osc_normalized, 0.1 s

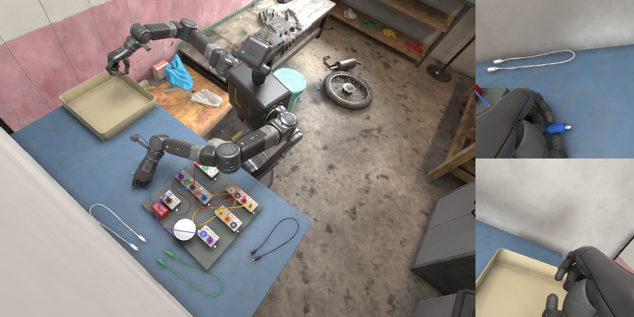R 538 -435 189, 37 21 -90, 93 0 38, 11, tips 17 28 106, 18 66 108, 6 43 74, -10 40 66, -21 39 59. L 688 -12 -4, 25 -30 -92, -76 -65 0, 10, tips 18 -29 106, 18 -65 108, 6 -44 74, -10 -40 66, -21 -39 60. Base. Camera 766 607 1103, -40 -35 -85, -79 60 13

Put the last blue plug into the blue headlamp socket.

[0.000, 0.000, 0.000, 0.000, 0.000, 0.000, 0.76, 0.000, 0.000, 0.000, 0.000, 0.000, 0.000, 0.000, 0.000, 0.000, 0.000, 0.000, 0.000, 0.000, 0.000, 0.000, 0.000, 0.000, 0.000, 0.000, 0.000, 0.000, 0.77, 0.000, 0.000, 0.000, 0.000, 0.000, 0.000, 0.000, 0.000, 0.000, 0.000, 0.000, 0.000, 0.000, 0.000, 0.000, 0.000, 0.000, 0.000]
